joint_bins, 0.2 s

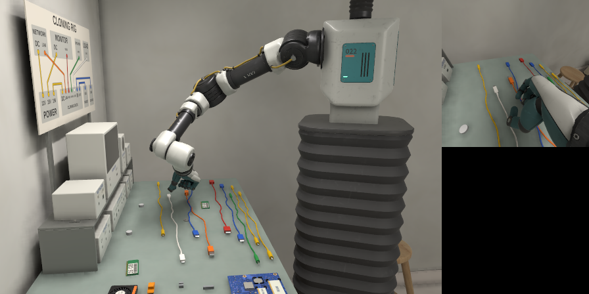R joints -28 66 83 -131 102 21, 90 -575 62, -13 -50 -86, -97 24 0, 9, tips 17 29 105, 18 62 105, 6 44 73, -10 40 65, -21 39 58. Torso joints 446. Base. Camera 1164 -33 470, -92 -32 -21, -33 94 0

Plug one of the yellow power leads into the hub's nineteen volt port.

92 150 113 155 89 123 45 127 118 131 126 140 132 128 128 131 128 128 130 128 128 131 128 128 128 128
